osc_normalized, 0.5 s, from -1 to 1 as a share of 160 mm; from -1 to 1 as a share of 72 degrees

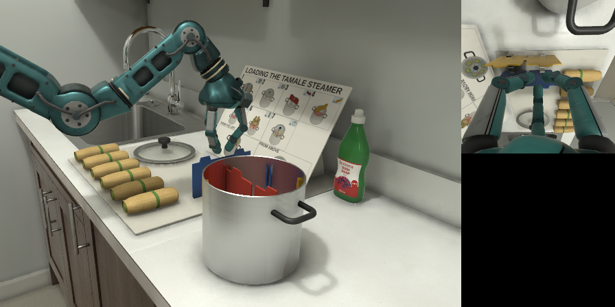R 267 -540 149, 0 0 -100, -8 100 0, 16, tips 0 -16 153, 14 8 153, -14 8 153. Camera -593 -561 449, 94 0 -35, 1 -100 2

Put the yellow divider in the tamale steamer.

[-0.088, -0.064, -0.217, 0.000, 0.000, 0.014, 0.78, 0.000, 0.000, 0.000, 0.000, 0.000, 0.000, 0.000, 0.000, 0.000]
